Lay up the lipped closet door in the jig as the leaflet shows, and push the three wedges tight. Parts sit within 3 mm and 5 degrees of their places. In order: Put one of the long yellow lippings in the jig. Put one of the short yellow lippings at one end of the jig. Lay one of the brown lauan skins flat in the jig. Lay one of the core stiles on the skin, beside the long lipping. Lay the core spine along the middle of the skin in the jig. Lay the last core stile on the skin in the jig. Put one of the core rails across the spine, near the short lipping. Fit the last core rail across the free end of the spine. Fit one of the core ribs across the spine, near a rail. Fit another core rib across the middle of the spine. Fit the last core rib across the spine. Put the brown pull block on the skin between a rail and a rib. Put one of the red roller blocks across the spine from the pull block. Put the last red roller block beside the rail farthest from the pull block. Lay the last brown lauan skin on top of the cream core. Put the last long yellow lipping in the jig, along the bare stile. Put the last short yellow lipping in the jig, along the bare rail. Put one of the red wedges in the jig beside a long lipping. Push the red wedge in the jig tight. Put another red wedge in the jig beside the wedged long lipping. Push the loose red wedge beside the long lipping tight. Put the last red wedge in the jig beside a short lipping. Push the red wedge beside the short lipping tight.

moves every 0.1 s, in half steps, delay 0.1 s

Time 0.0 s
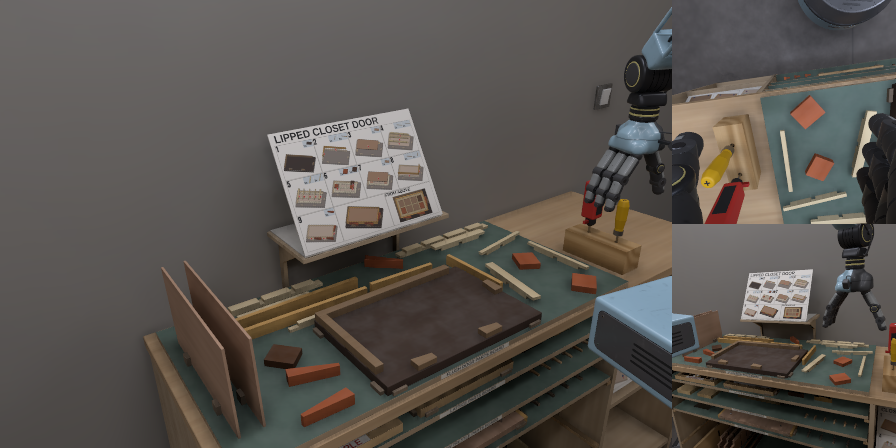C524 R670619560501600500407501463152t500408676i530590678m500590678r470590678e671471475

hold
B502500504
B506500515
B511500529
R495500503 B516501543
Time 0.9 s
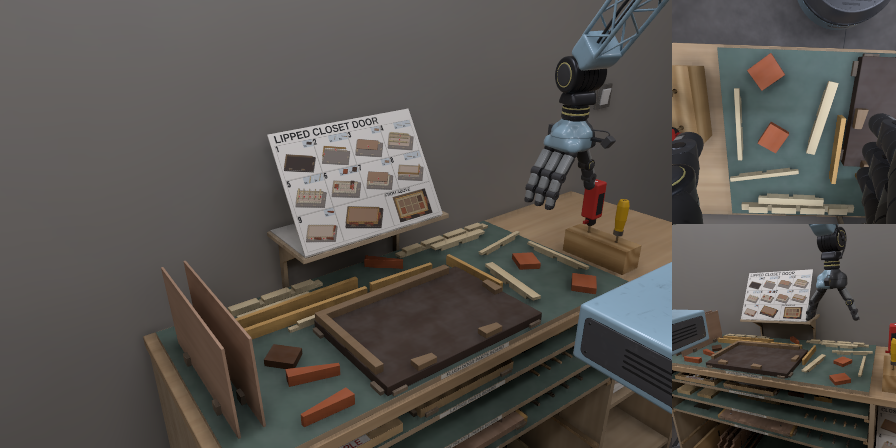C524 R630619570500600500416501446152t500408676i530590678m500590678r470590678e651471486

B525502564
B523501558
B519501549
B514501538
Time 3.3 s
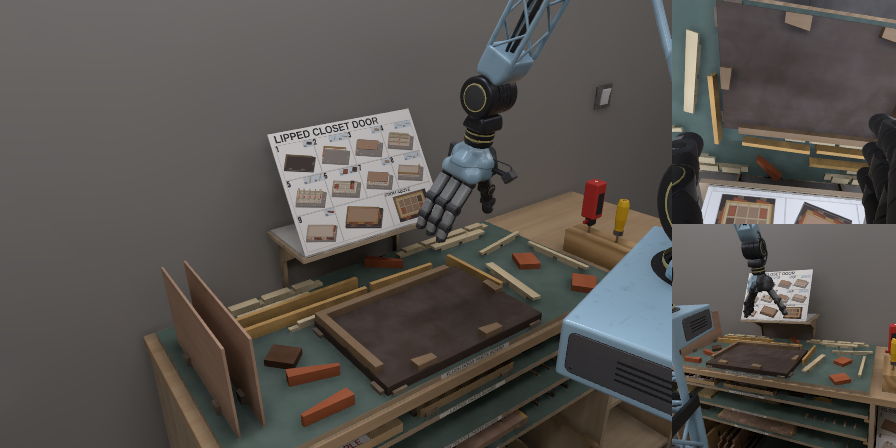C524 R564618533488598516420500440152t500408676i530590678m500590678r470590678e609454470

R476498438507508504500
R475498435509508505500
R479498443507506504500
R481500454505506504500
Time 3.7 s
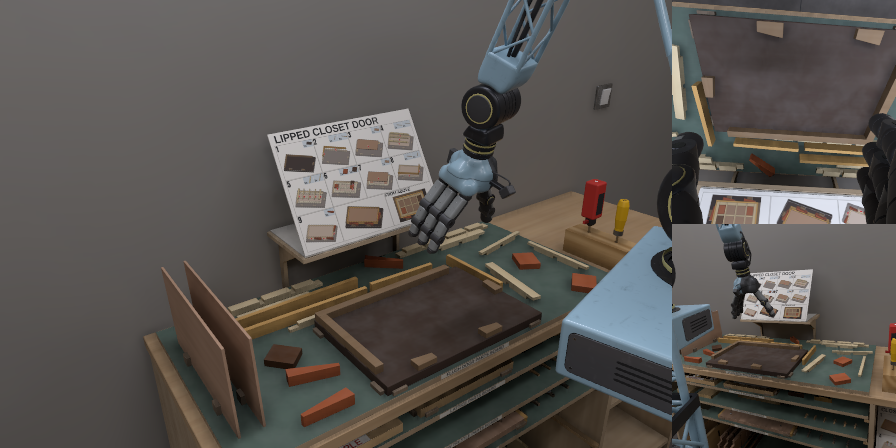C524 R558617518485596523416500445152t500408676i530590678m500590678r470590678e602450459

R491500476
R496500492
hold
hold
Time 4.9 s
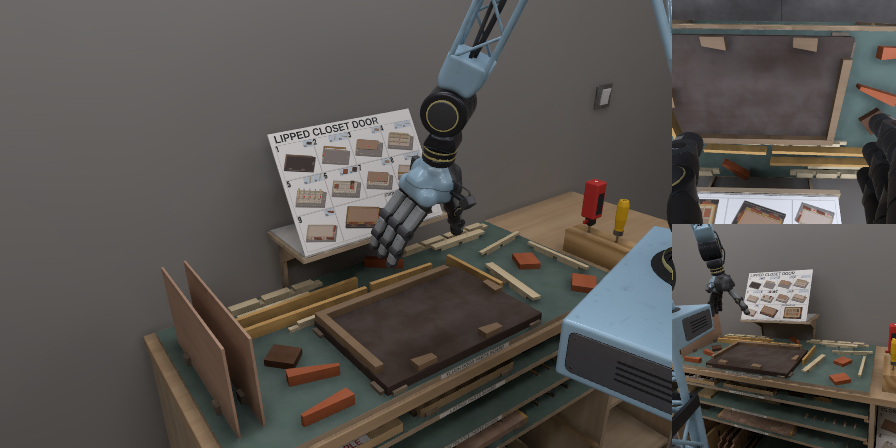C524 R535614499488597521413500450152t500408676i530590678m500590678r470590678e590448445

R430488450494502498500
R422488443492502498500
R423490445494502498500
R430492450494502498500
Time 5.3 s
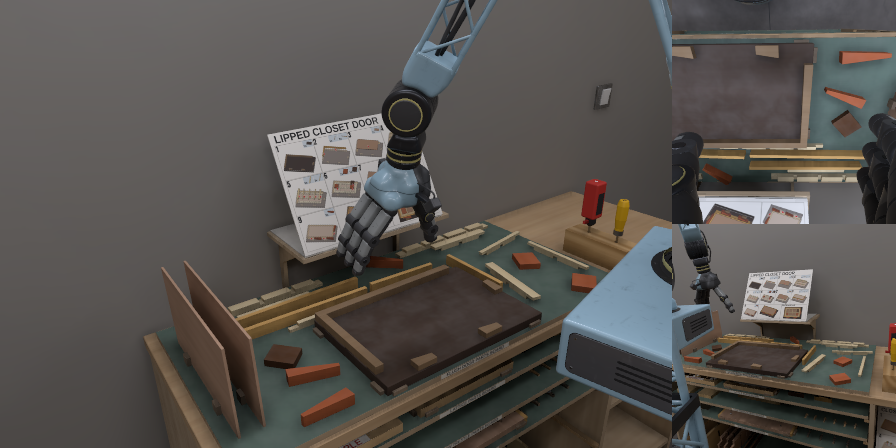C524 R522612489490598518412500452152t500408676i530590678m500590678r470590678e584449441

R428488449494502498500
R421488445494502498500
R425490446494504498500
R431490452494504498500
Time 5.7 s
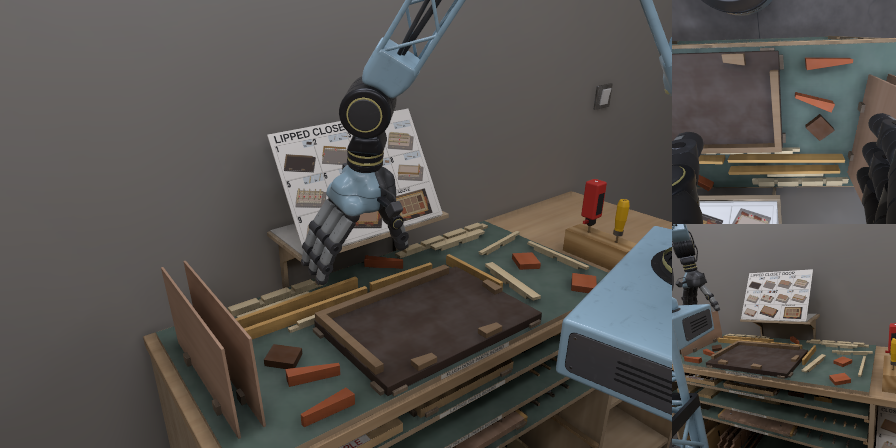C524 R504610476493599515411500454152t500408676i530590678m500590678r470590678e577451438

R428488449494502498500
R421488445494502498500
R423490445494502498500
R432490450494502498500
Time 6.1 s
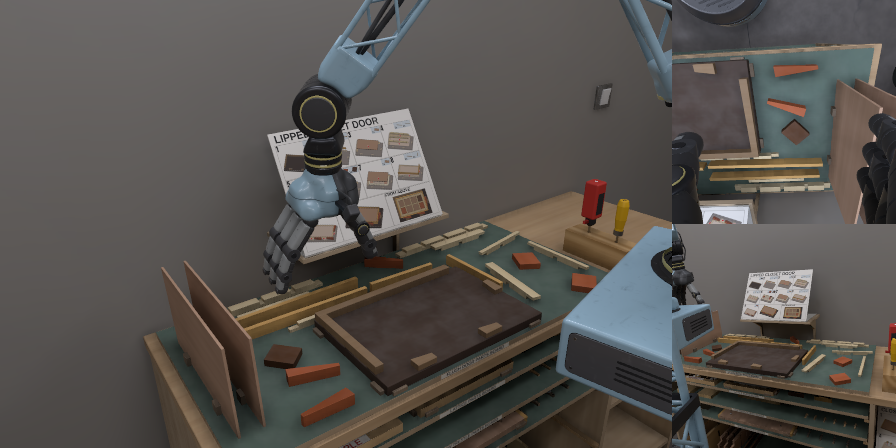C524 R488607465495599511410501456152t500408676i530590678m500590678r470590678e569454436

R430488450494502498500
R421488445494502498500
R424490448494504498500
R435490454
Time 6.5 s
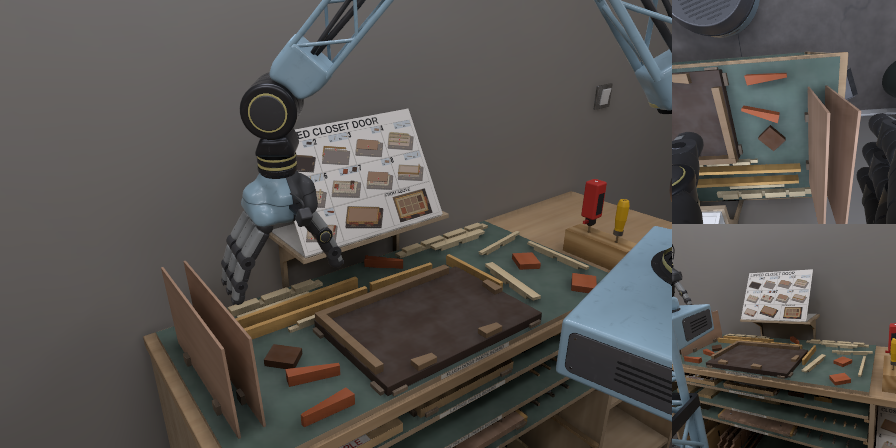C524 R472605454498600508409501458152t500408676i530590678m500590678r470590678e560459435

R449492462496502501500
R457494469
R474498483
hold
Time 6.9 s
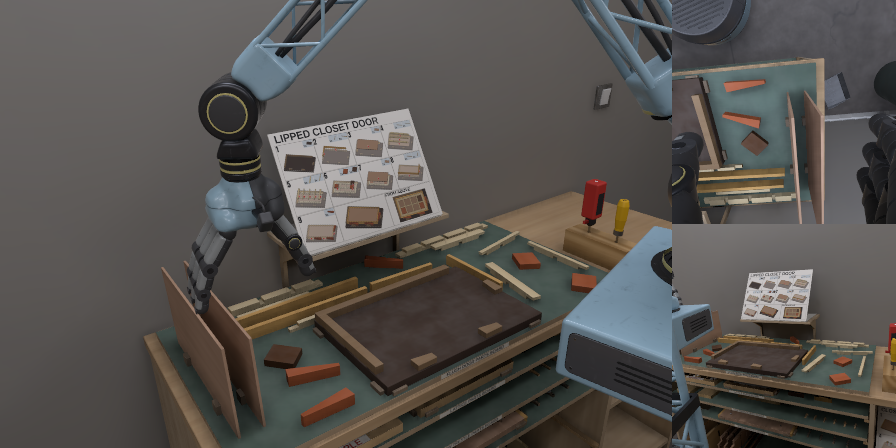C524 R461604446498600505409501459152t500408676i530590678m500590678r470590678e554463433

hold
hold
R500500500498500499500
hold
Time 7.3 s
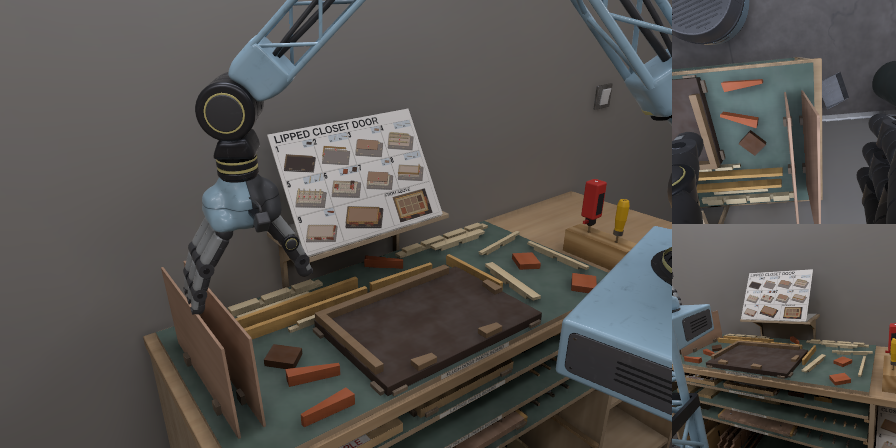C524 R461604446498600505409500459152t500408676i530590678m500590678r470590678e553463433

hold
R501494515499508502500t500501500i500499500m500499500r500499500
R503492530499516502500t500505500i500495500m500495500r500495500
R503506541499520502500t500508500i500492500m500492500r500492500
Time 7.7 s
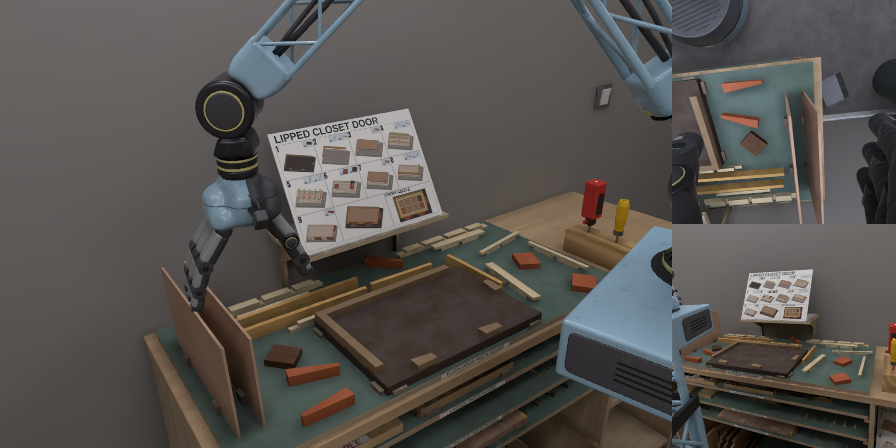C524 R461603448498600505407500463152t500408676i530590678m500590678r470590678e553463434

R504524546499520502500t500510500i500490500m500490500r500490500
R502534545500522500500t500510499i500490499m500490499r500489499
R504534546500522500500t500509499i500489499m500489499r500489499
R504534546499522502500t500507500i500489500m500489500r500489500
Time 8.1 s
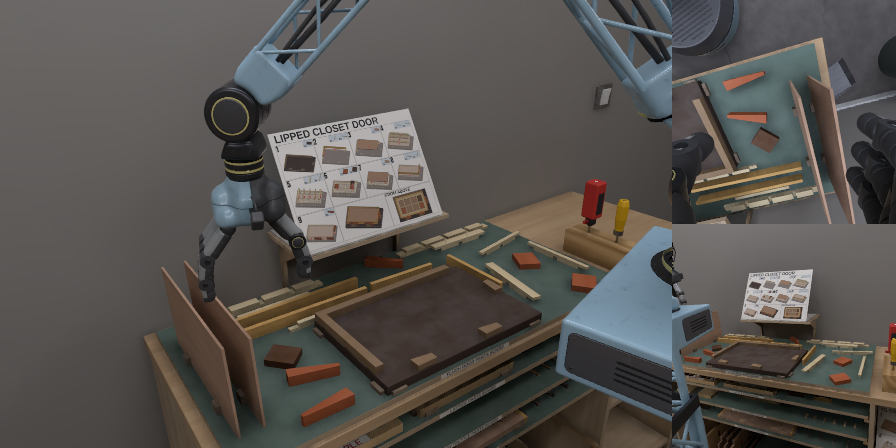C524 R462608458498600505402499478134t500420676i530577678m500577678r470576678e551465437

R502532545499522504500t500506500i500489500m500489500r500490500
R503532547499522502500t500506500i500489500m500489500r500489500
R503532547499522502500t500507500i500489500m500489500r500489500
R504530546499522502500t500508499i500489500m500489500r500488500
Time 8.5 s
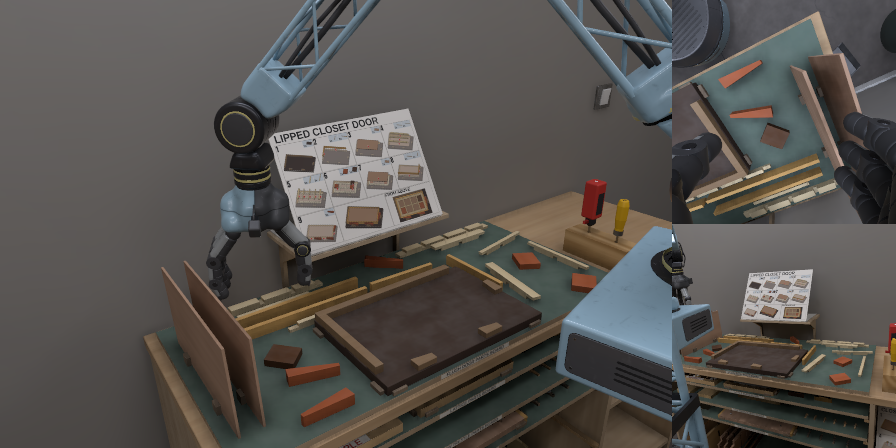C524 R462615467497600504400498494114t500427676i530564678m500564678r470564678e548468441

R504530546499522502500t500509499i500488500m500488500r500488500
R501530547499522502500t500509499i500488500m500488500r500488500
R501532547499522502500t500510500i500488500m500488500r500488500
R500534546501522503500t500510500i500488500m500488500r500488500
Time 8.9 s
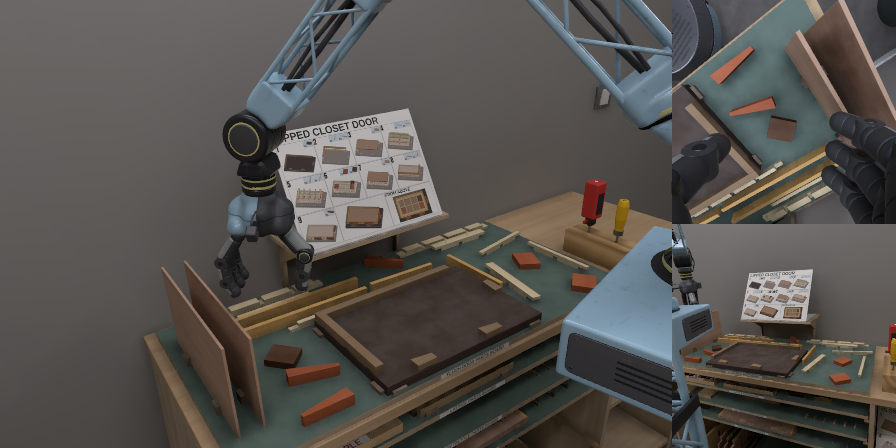C524 R463622477497600504401497511091t500436676i530550678m500550678r470550678e544473445

R498534544501522503500t500511500i500488500m500488500r500488500
R497534541499522502500t500511500i500488500m500488500r500488500
R496534543499522504500t500511500i500488500m500488500r500488500
R498536546501522504500t500511500i500488500m500488500r500488500
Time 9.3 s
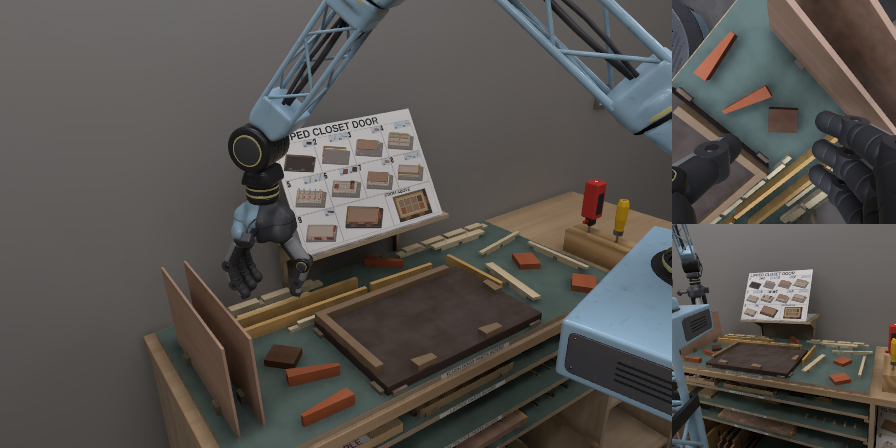C524 R462629487497600504404496528066t500448676i530537678m500537678r470536678e540478449

R496536543501522503500t500512500i500488500m500488500r500488500
R496538539501522503500t500512500i500495500m500495500r500495500
R493538540501522503500t500512500i500495500m500495500r500495500
R495538541499522502500t500512500
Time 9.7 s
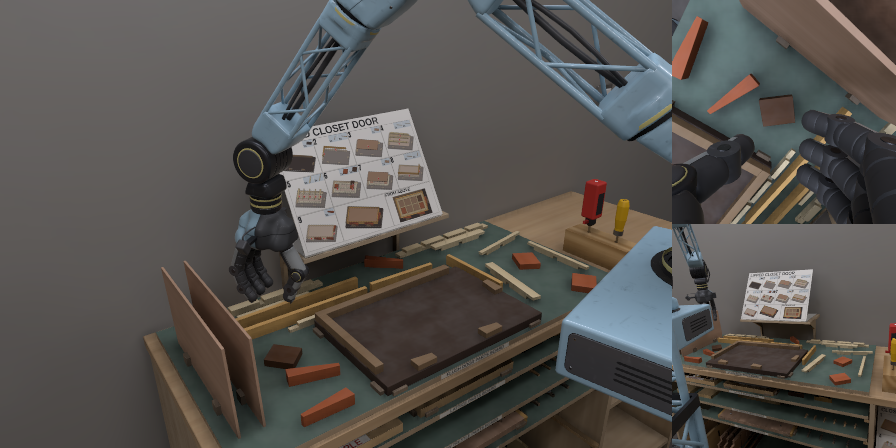C524 R461637496495600505410494543042t500460676i530525678m500525678r470525678e536484453

R493538540499520502500t500512500
R493538540501520503500t500502500
R495538541501522503500t500508498i500494499m500494499r500495499
R495538541501522503500t500502500i500499500m500499500r500499500
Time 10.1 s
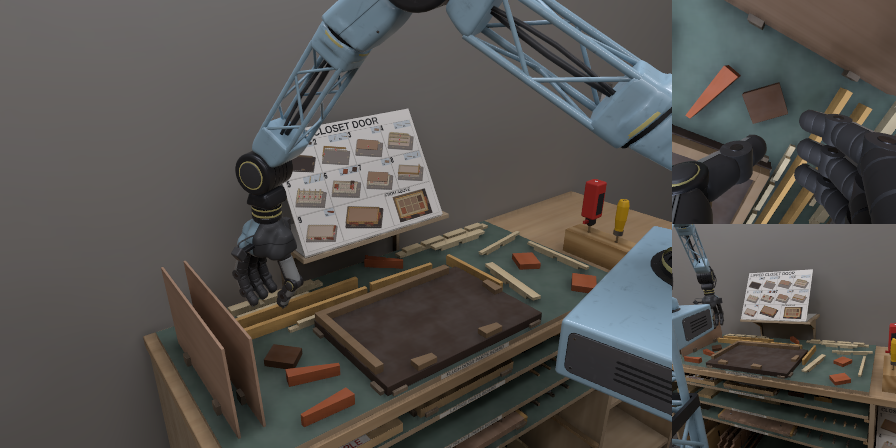C524 R460646504495600506418493557030t500470676i530523678m500523678r470523678e531492457

R493538540501522503500t500504500r500501500
R493538540501522503500t500500501r500501500
R493536540501522503500t500508498i500497499m500497499r500497499
R495538541501522503500t500501500i500501500m500501500r500501500
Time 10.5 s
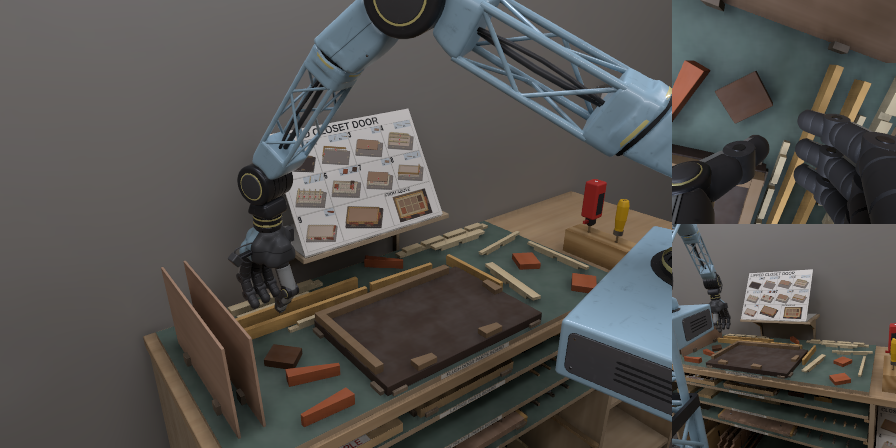C524 R459654513495600507429492570025t500473676i530522678m500522678r470522678e527500461

R493538542501522503500t500502500i500499500m500499500r500499500
R493536542501522503500t500499501i500502501m500502501r500502501
R494536538501520503500
R495536534503518503500
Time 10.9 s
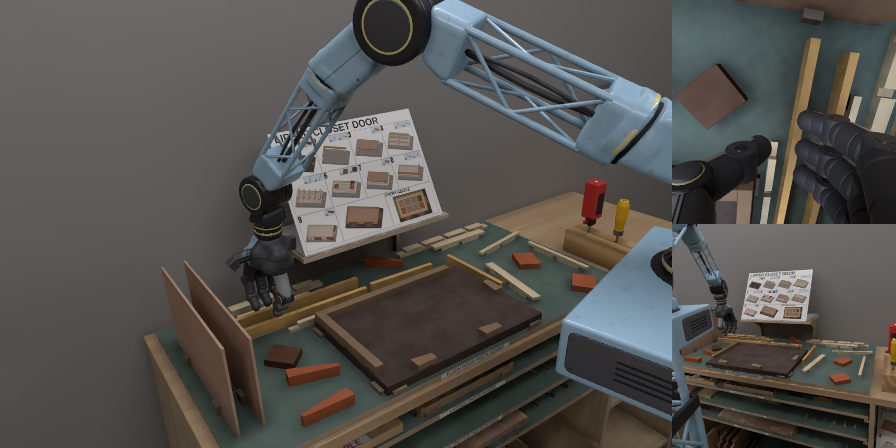C524 R457662522495600508442491581023t500476675i530521678m500521678r470522678e523509465

R495534528503514503500i500501500m500501500
R498522514502508501500
hold
R503500499
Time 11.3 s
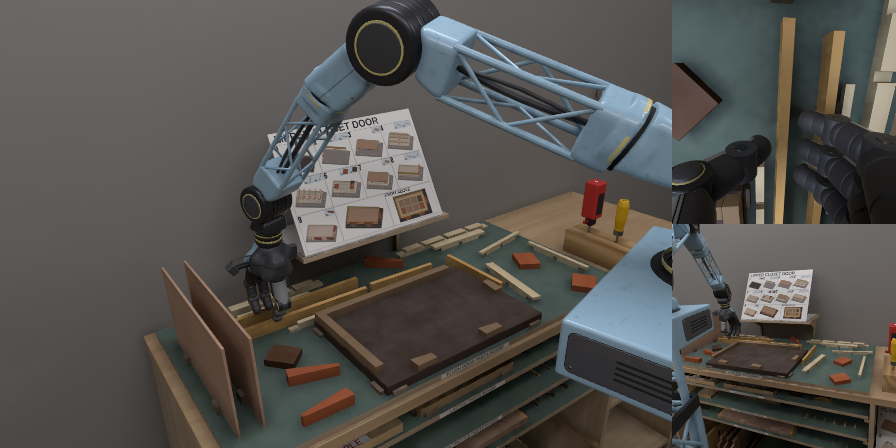C524 R456668527495599510449489585024t500475676i530522678m500522678r470522678e521516467

hold
hold
R500500500
R500502500
R503518505
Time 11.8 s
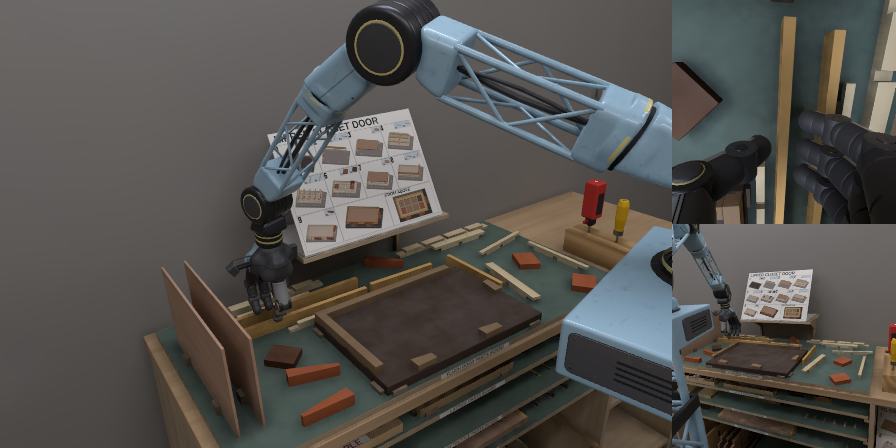C524 R456668527495599510449489585024t500475676i530522678m500522678r470522678e521516467

R505536510
R503542509
R501536504
R500522500499500502500
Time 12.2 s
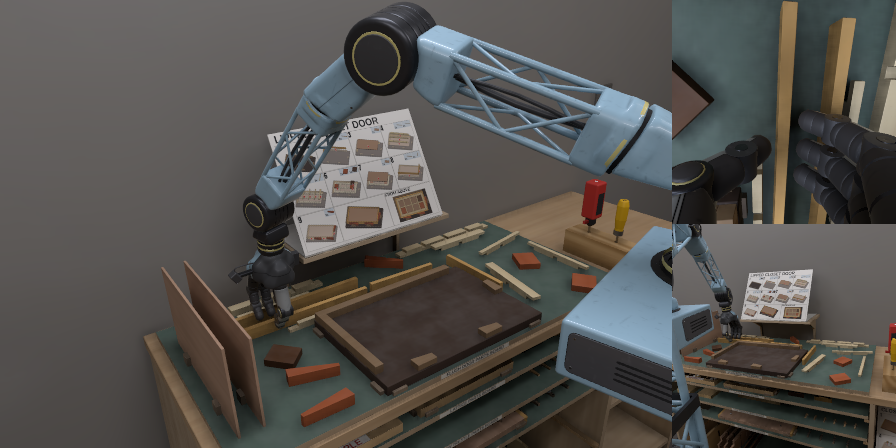C524 R457673528495599510449489585024t500475676i530522678m500522678r470522678e520521469

hold
hold
Rt500501500i500498500m500498500r500498500
Rt500505500i500495500m500495500r500495500
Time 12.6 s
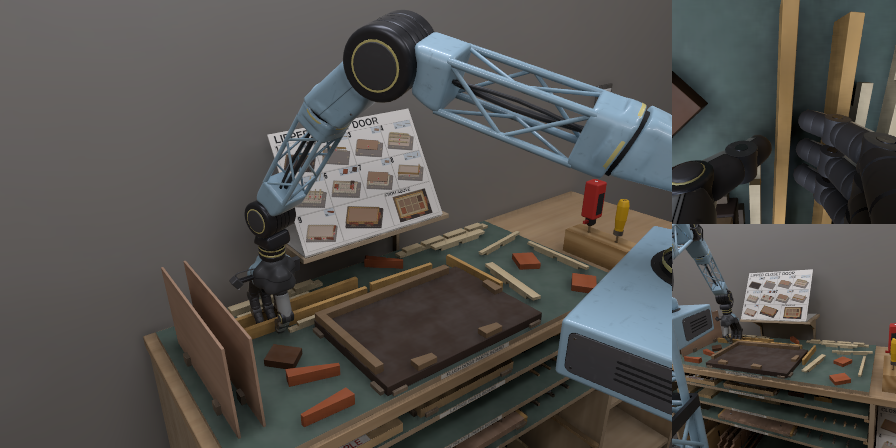C524 R457677528495599509449489585024t500475676i530522678m500522678r470522678e520523470

R500500500
Ri500495500m500495500r500494500
Rt500505500i500495500m500494500r500494500
Rt500504500i500495500r500494500
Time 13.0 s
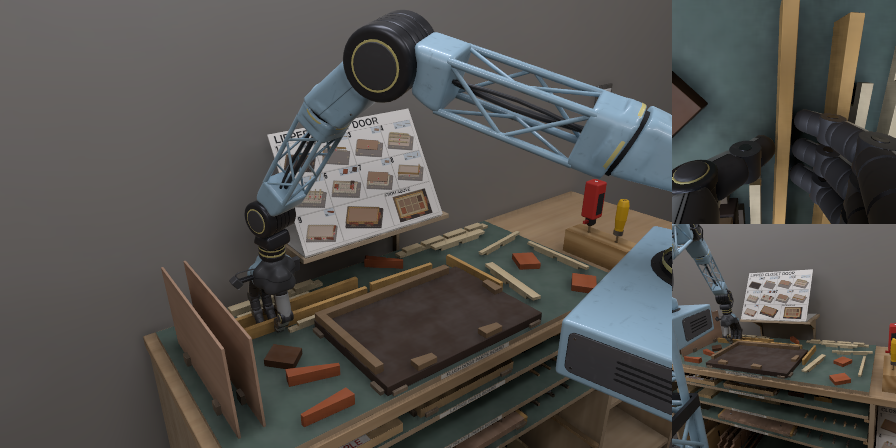C524 R457677528495599509449489585015t500479676i530518678m500518678r470517678e520523470

Rt500505500i500495500m500494500r500494500
Rt500499500i500494500m500494500r500499500
Rt500501499i500499499m500499499r500498499
Rt500510496i500496498m500495498r500494497
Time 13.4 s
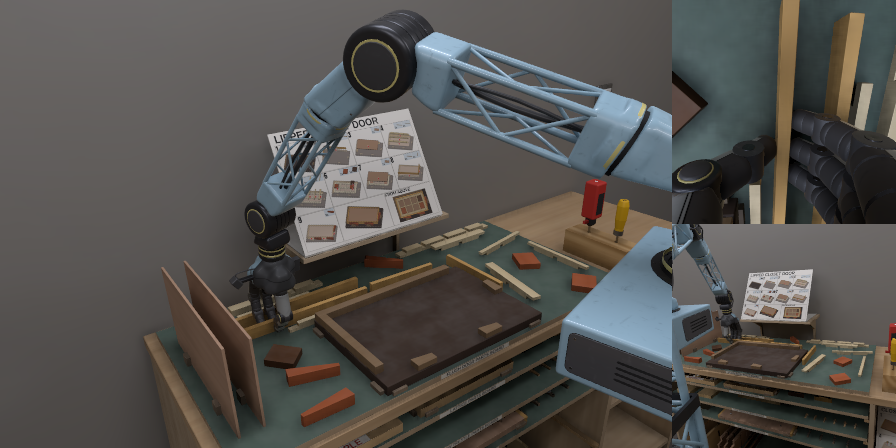C524 R457677528495599509449489585009t500481676i530513679m500513679r470513679e520523470

Rt500520492i500493496m500492496r500490496
Rt500525488i500489495m500488495r500487495
hold
Rt500523489i500488495
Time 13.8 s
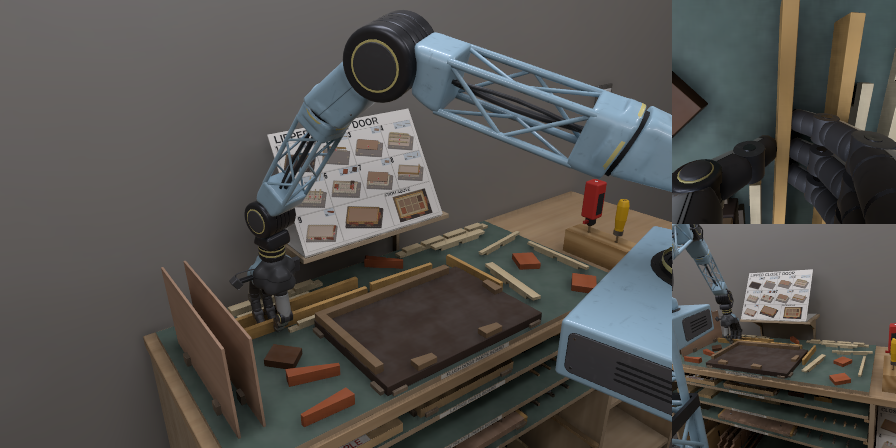C524 R457677528495599509449489585007t500482676i530513678m500513678r470513678e519523470

Rr500486494
hold
hold
R504470495500498500500
R506440489497496501500
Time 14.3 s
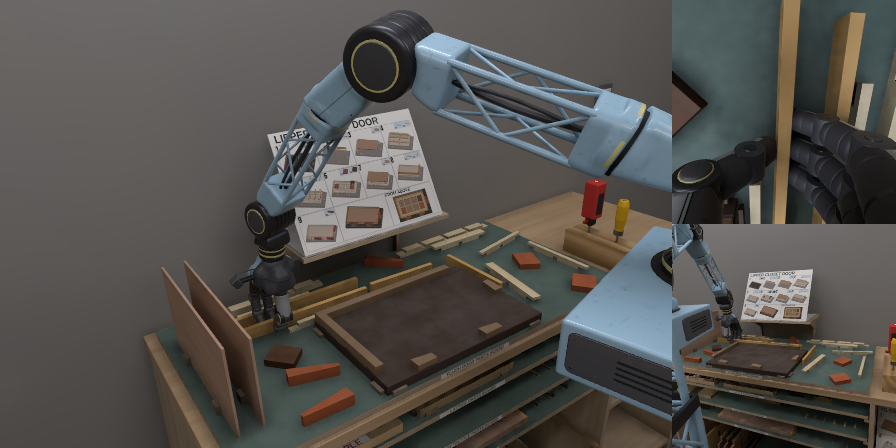C524 R457677528495599509449489585006t500483675i530512678m500513678r470512678e519523470

R509418478497490503500
R521420469496484505500
R530424461494478506500
R545430460493476508500
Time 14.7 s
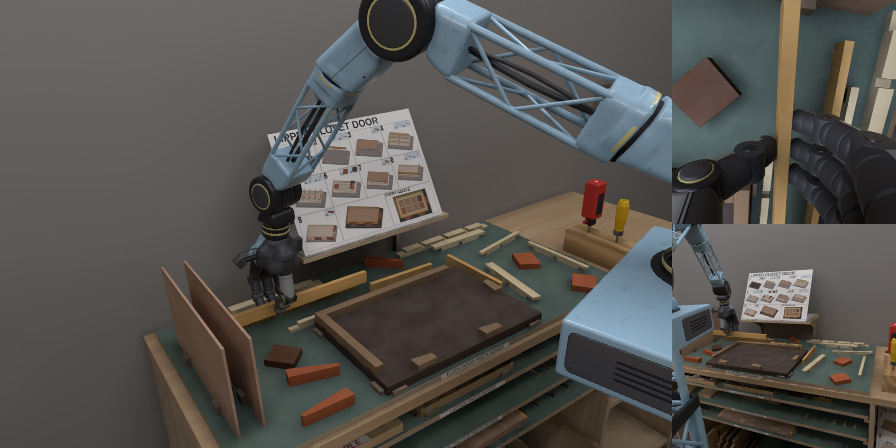C524 R460660522491599507441489580006t500483675i530513678m500513678r470512678e526508469

R558444464491476508500
R571460471492476506500
R584472481492476506500
R594476491489474507500
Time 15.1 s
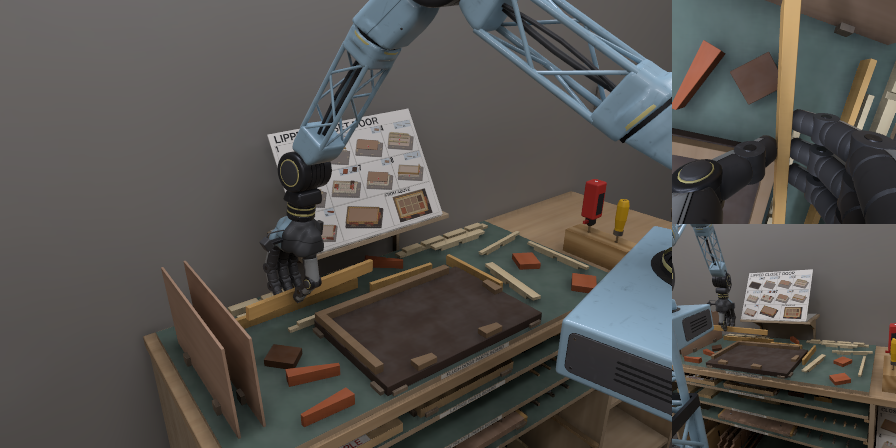C524 R471650515485599501430489570006t500483675i530513678m500513678r470512678e541492473

R598480503490474505500
R594482514490476505500
R589484519488478504500m500487494
R591484525488478504500
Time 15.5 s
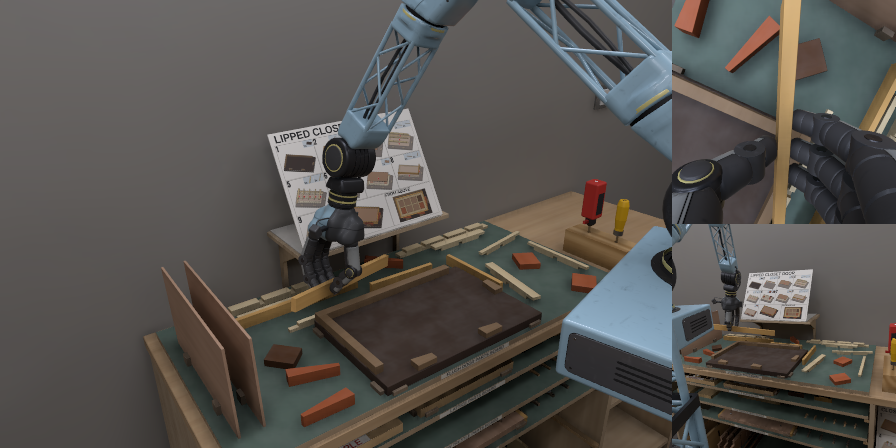C524 R493645515481598490417489555006t500483675i530513678m500513678r470512678e560483485

R598482530488476504500e577488540
R599480531488474504500e575488533
R591480530490474505500
R585482530491476503500
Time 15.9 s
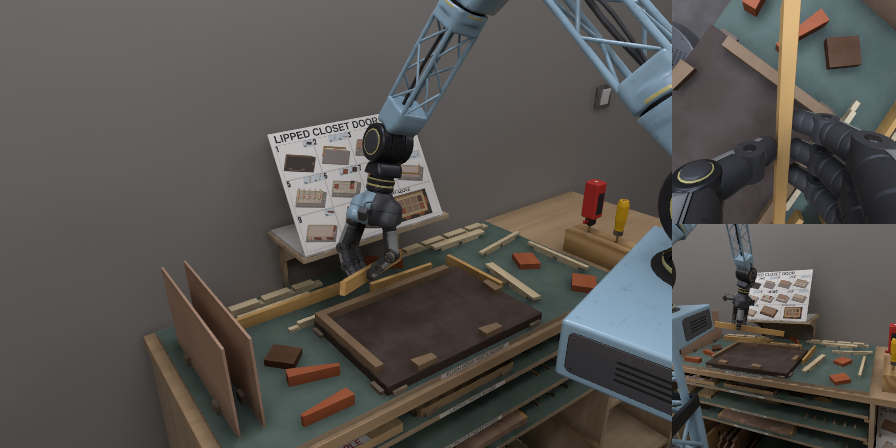C524 R513641520480596480409490540006t500483675i530512678m500512678r470512678e578480494

R588482533487474502500
R596480536485472501500
R600478541485468501500
R599480545485466501500
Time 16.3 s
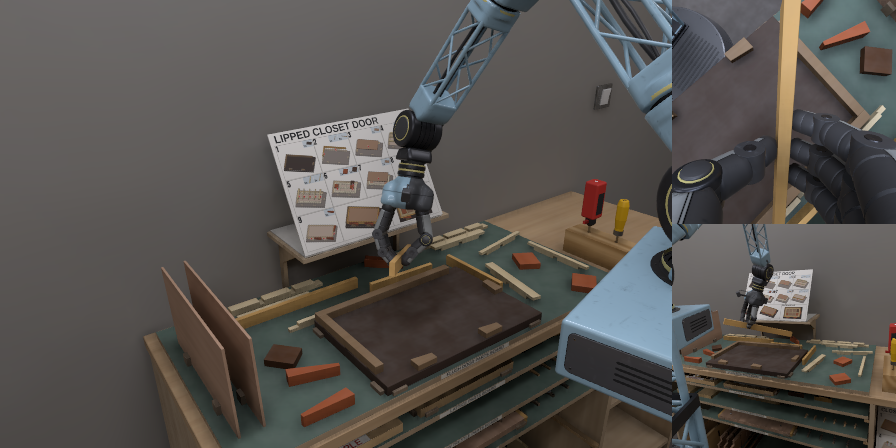C524 R532637527484593468403491522006t500483675i530512678m500512678r470512678e594480501

R589484542485468499500
R581486541485470499500
R584484544486466498500
R591482551484462497500
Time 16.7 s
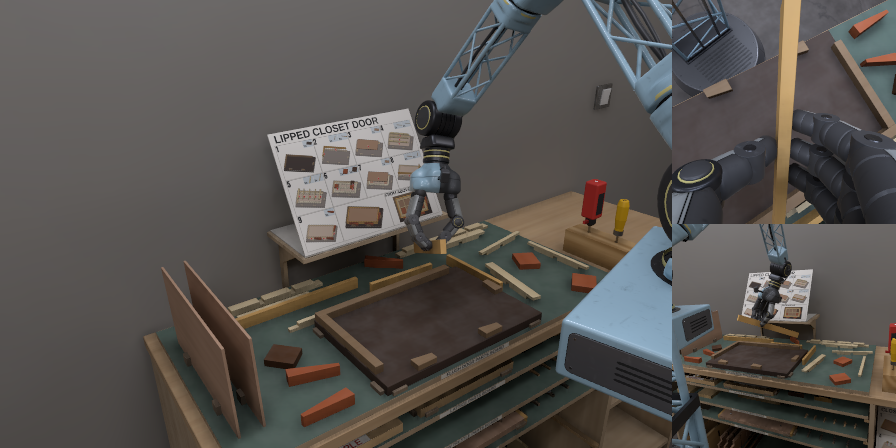C524 R551633535492589455400491499006t500483675i530512678m500512678r470512678e605484508

R589480555482460496500
R585482555483462494500
R580484551485462493500
R576484550485462493500
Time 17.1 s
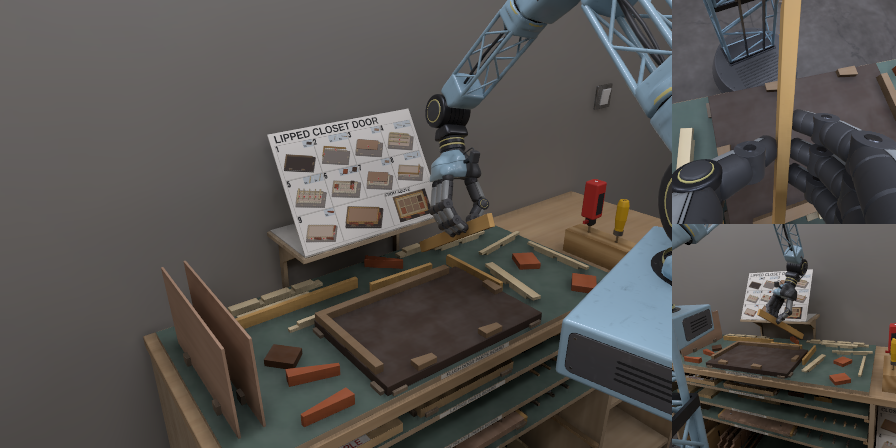C524 R570629546508583445404491472006t500483675i530512678m500512678r470512678e610490514

R565492545487468494500
R553500536489474494500
R533504521493484496500
R512502508497492497500
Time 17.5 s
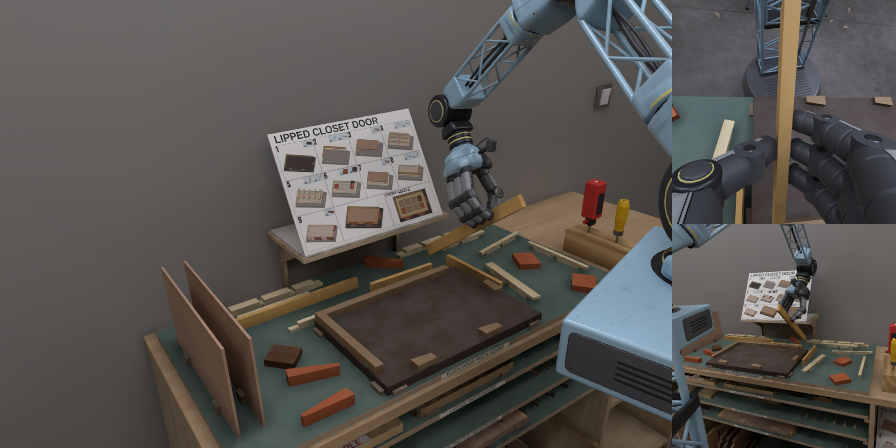C524 R584627555523577441412491453006t500483675i530512678m500512678r470512678e611497519

hold
hold
hold
R501522498503500499500
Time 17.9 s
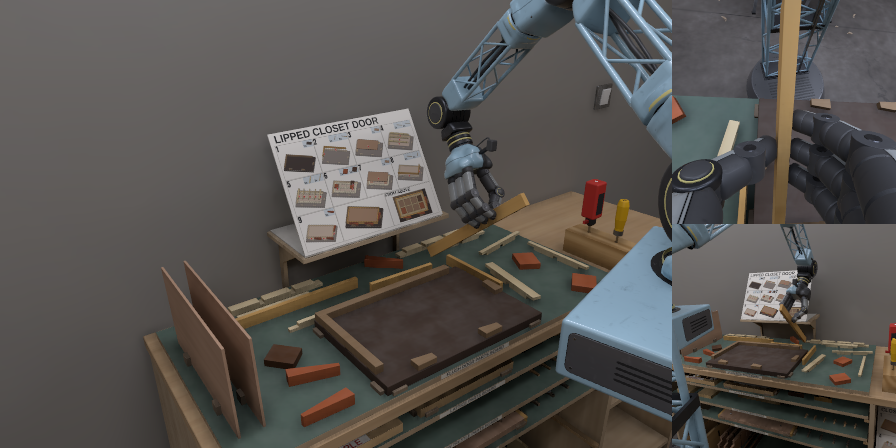C524 R584627555525577441413491452006t500483675i530512678m500512678r470512678e611499520

R500542494
R498548493
R493538496502500501500
R480520489
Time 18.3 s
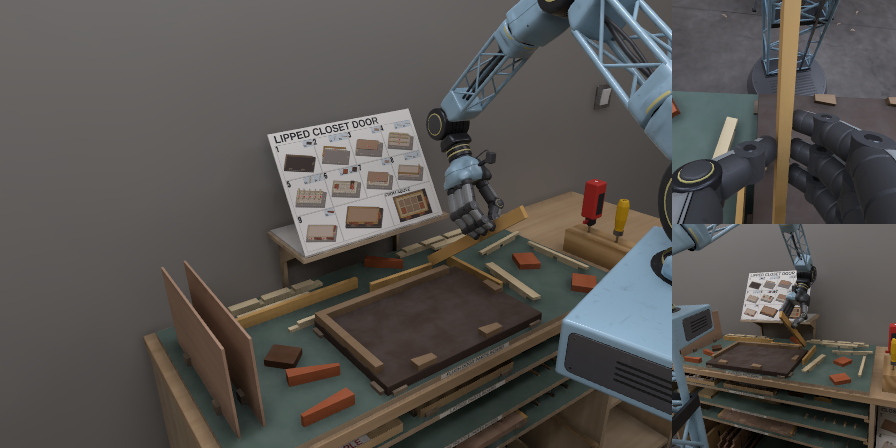C524 R584635554526577441413492452006t500483675i530512678m500512678r470512678e610502522

R465506484
R458500482
R453498483
R453498483
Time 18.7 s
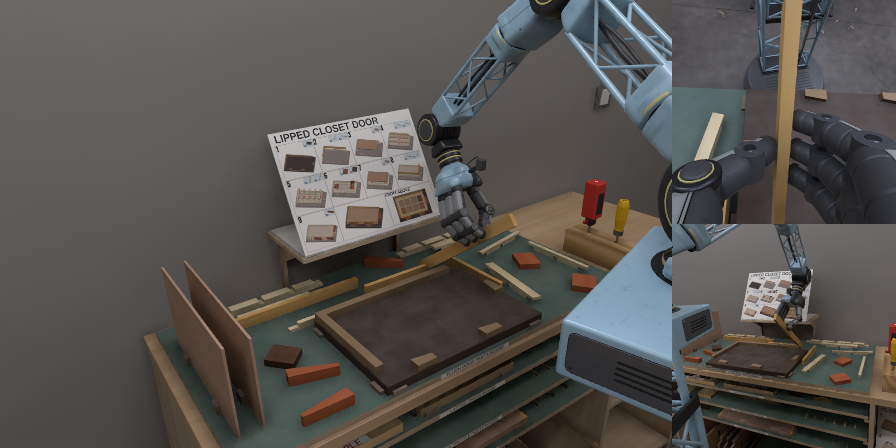C524 R578637552525577442413492452006t500483675i530513678m500512678r470512678e606504522

R454498481
R456500475
R458500474
R461498472499500502500
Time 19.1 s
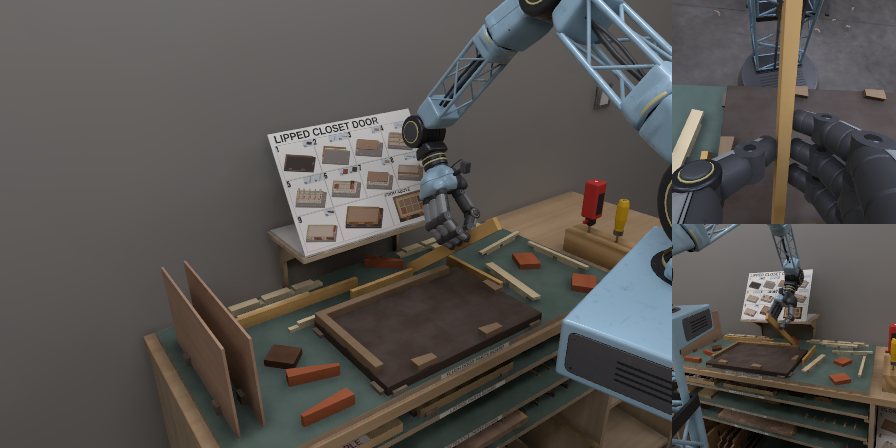C524 R567637547526577442413493452006t500483675i530513678m500512678r470512678e601503521

R461498472
R461498472
R464500476
R478500484
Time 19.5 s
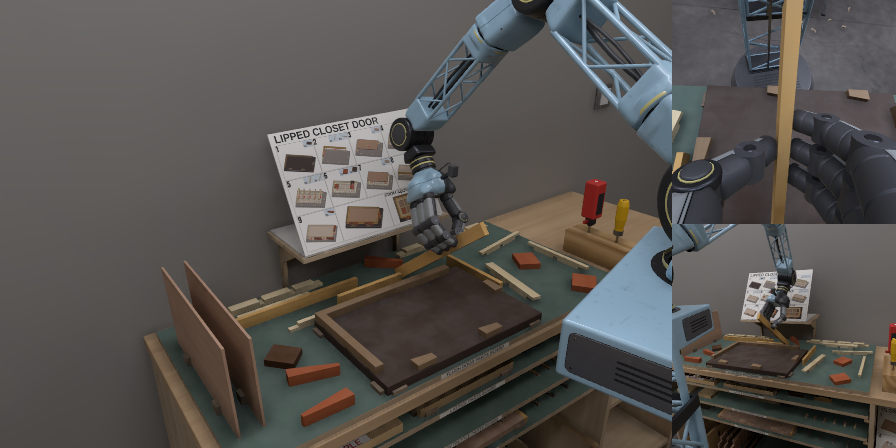C524 R559637541525578442413492452006t500483675i530513678m500512678r470512678e597503519

hold
hold
hold
hold
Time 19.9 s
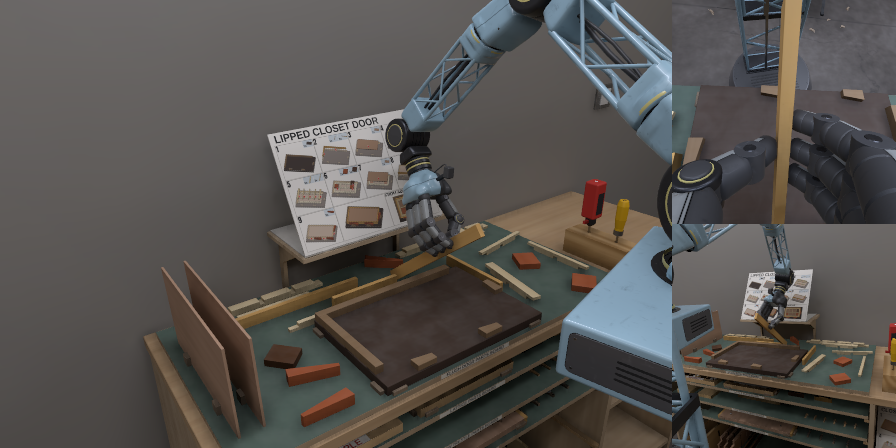C524 R557637539525577442413492452006t500483675i530513678m500512678r470512678e595502519

R482498490500498500500
R466498482
R455500477500496500500
R454500474
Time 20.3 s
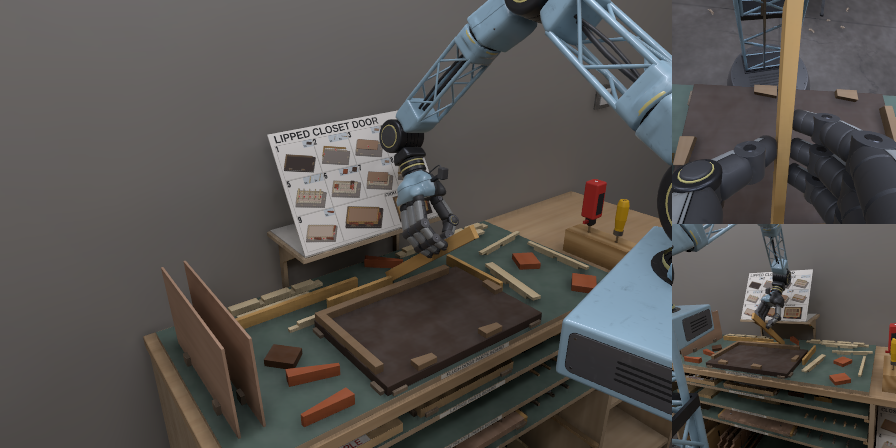C524 R552637537526577442413492451006t500483675i530513678m500512678r470512678e593503518

R451500469
R448498466
R447498464
R449498464
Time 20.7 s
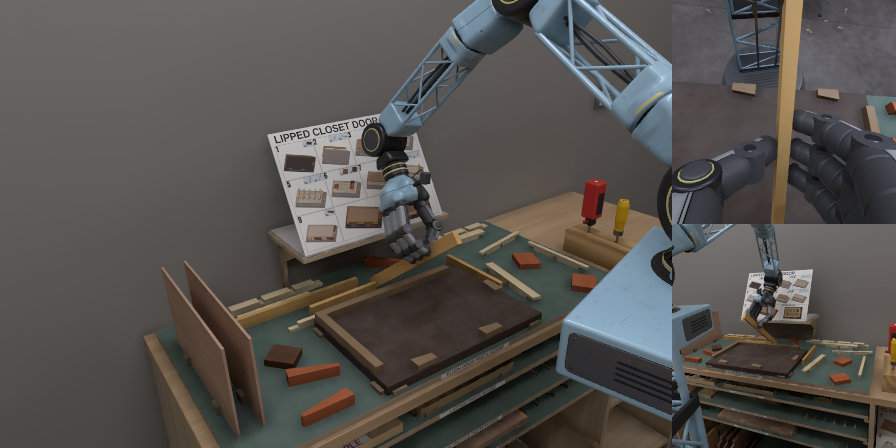C524 R543637531526577442414492450006t500483675i530513678m500512678r470512678e587503517

R449500464
R449500464
R447500464
R449498464
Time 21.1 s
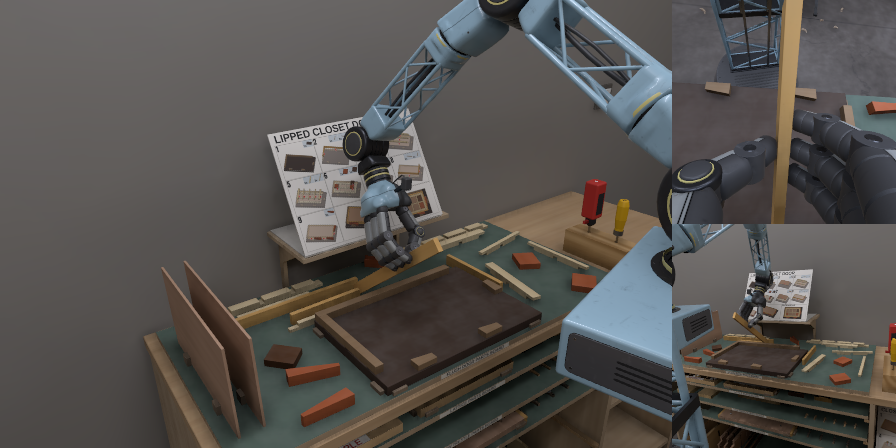C524 R530637523526577442414492450006t500483675i530513678m500512678r470512678e581503514

R449498464
R449500464
R447500464
R449500464
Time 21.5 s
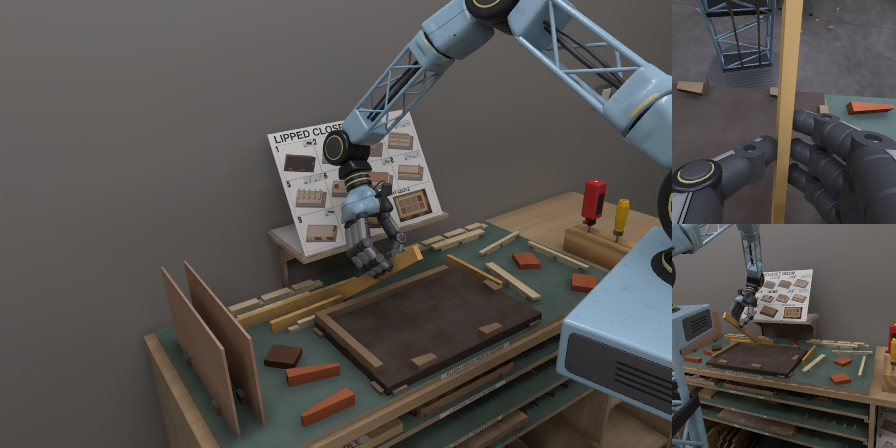C524 R519637515526577442414492450006t500483675i530513678m500512678r470512678e574504512

R452498467
R459498472
R475500481
R492500493
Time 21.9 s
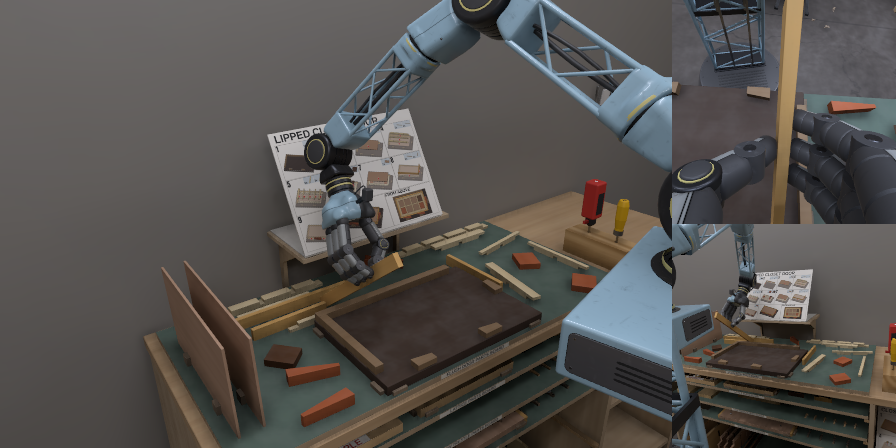C524 R509637509526577443414492450006t500483675i530513678m500512678r470512678e568506510

hold
hold
hold
R506476500503510505500
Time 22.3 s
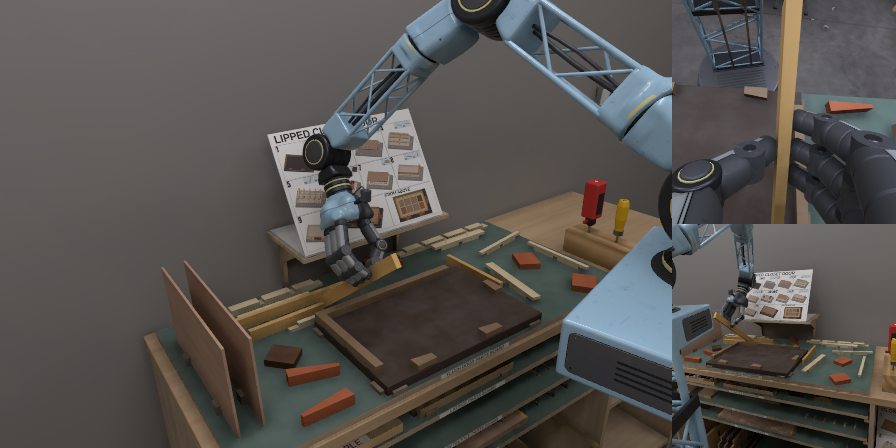C524 R509637508526577442414492450006t500483675i530513678m500512678r470512678e568506509

R515454501506520508500
R525460500508532513500
R528486499511542518500
R528506505512550521500
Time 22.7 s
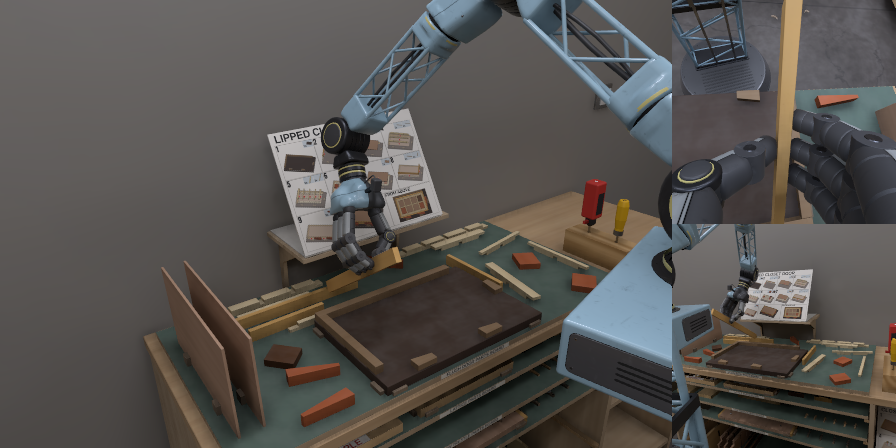C524 R512631508510582443407487465006t500483675i530513678m500512678r470512678e576496508

R528514511516554522500
R523518518517552520500
R515522526517548518500
R507530536518548516500
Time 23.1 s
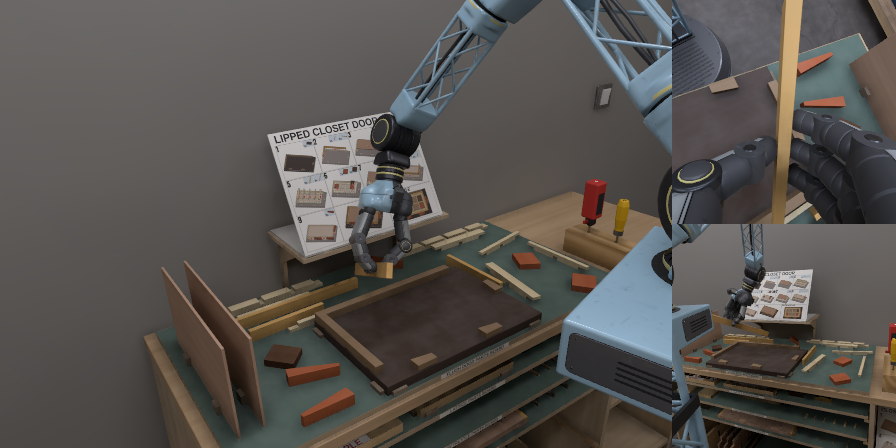C524 R516634510482586453403477495006t500483675i530513678m500512678r470512678e594486506

R503536543520552515500
R500536546521552513500
R498534546522548511500
R499530542522544509500
